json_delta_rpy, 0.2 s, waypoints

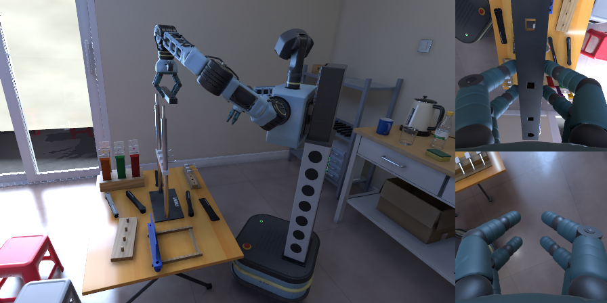R 499 -373 761, 40 17 -90, 39 -92 0, 24, tips 19 -20 131, 19 20 131, -19 20 131, -19 -20 131. L 486 321 1055, -1 1 -100, 70 72 0, 23, tips 19 19 130, 19 -20 131, -19 -20 131, -19 19 130. Base. Camera -193 1225 1303, 37 -84 -40, -90 -43 6

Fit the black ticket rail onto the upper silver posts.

{"right": {"position": {"x": 0.1, "y": 0.1, "z": 0.0}, "thumb": {"thumb_x": -0.1, "thumb_y": -0.1, "thumb_z": -0.8}, "index": {"index_x": 0.0, "index_y": 0.0, "index_z": 0.1}, "middle": {"middle_x": 0.0, "middle_y": -0.1, "middle_z": -0.1}, "ring": {"ring_x": 0.0, "ring_y": -0.2, "ring_z": 0.0}}, "left": {"position": {"x": -9.3, "y": -14.2, "z": -10.3}, "rotation": {"roll": -0.8, "pitch": -0.5, "yaw": -0.7}, "grip": 0.08, "thumb": {"thumb_x": 0.0, "thumb_y": -20.0, "thumb_z": -8.0}, "index": {"index_x": 0.0, "index_y": 33.0, "index_z": -18.0}, "middle": {"middle_x": 0.0, "middle_y": 33.0, "middle_z": -17.0}, "ring": {"ring_x": 0.0, "ring_y": -32.0, "ring_z": -16.0}}, "base": {"forward": 0.0, "left": -0.1, "turn_left": 0.0}}
